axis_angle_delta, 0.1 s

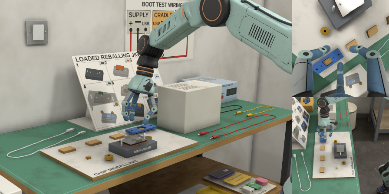R 605 -193 76, 8 28 -96, 97 19 13, 57, tips 0 -38 147, 31 17 146, -31 18 146. Camera -38 959 445, 45 -87 -22, -88 -47 2

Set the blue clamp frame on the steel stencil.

position: 1.1 -2.2 -1.9; rotation: -0.98 0.20 -0.02 5.2; gripper: 6.0; thumb: 0.0 0.0 0.0; index: 0.3 0.1 0.1; middle: -0.2 0.1 0.1
